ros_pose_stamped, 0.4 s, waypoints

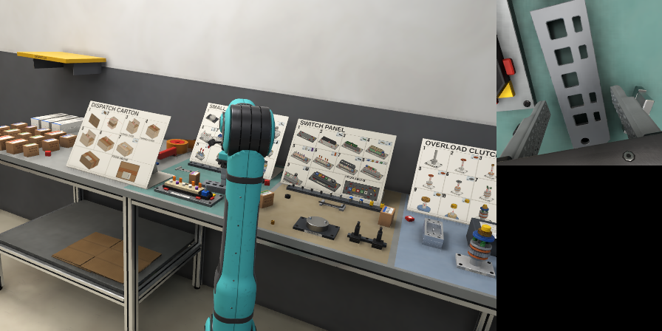R 531 320 55, 0 0 -100, 98 20 0, 70. Base. Camera -716 -399 601, 85 43 -32, 48 -87 9
pose: {position: {x: 0.5312, y: 0.3196, z: 0.0549}, orientation: {x: 0.632, y: 0.775, z: 0.001, w: 0.002}}
gripper: {position: 0.0702}
base: {forward: 0.0000, left: 0.0000, turn_left: 0.000}

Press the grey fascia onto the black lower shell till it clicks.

pose: {position: {x: 0.5312, y: 0.3191, z: 0.0184}, orientation: {x: 0.632, y: 0.775, z: 0.001, w: 0.002}}
